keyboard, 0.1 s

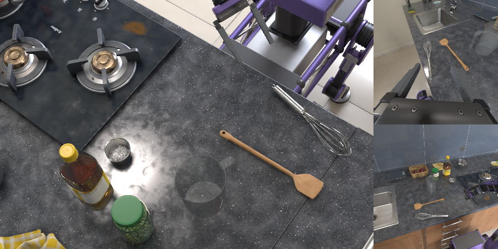R 49 1194 825, 46 58 -68, -88 18 -44, 80. Camera 2243, -9 88 46, 100 10 0

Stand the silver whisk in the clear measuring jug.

-
